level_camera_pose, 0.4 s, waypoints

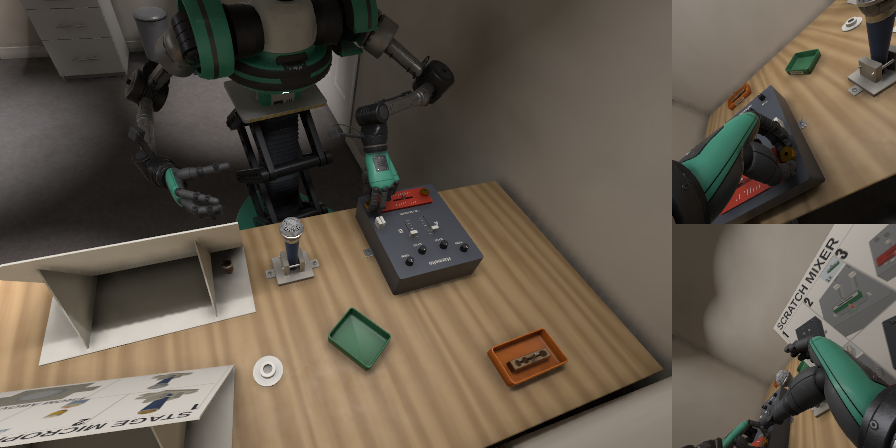R -208 531 554, 99 -16 3, 3 0 -100, 96, tips 15 -12 123, 21 106 124, 4 106 125, -13 107 122, -28 104 102. L 143 652 641, 0 100 -2, -32 1 95, 20, tips 15 -28 124, 24 -63 125, 6 -63 126, -10 -40 66, -22 -39 59. Base. Camera 744, 6 76 65, 100 -8 0
R448633388599484503503500400096t500500500i500500500m500500500r500500500l500500500 L536663410500600498468501595020t500500500i500500500m500500500r500500500l500500500 B500500500

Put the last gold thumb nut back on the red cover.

L536663410500600498468501595003t501487496i499505498m500506497r500500497l501500497
